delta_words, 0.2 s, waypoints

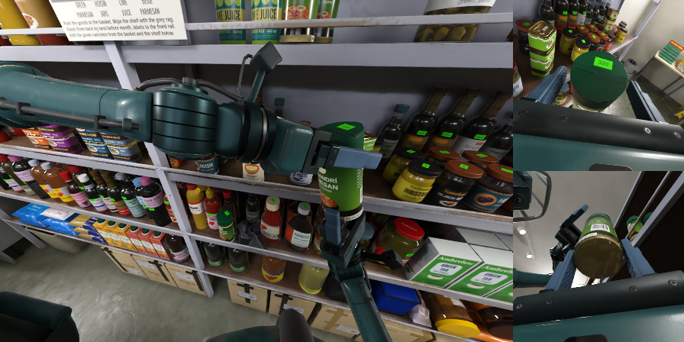R 153 221 219, -28 -96 7, 67 -14 73, 65. L 122 117 226, 93 26 25, 30 -17 -94, 90. Base. Head 10 35. Camera 1439, 0 57 82, 100 0 0

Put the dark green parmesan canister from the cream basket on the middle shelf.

R left 1 up 1 tipaway 0 close 6 L left 4 up 10 tipnear 2 cw 1 tipleft 5 B500500500 E498502
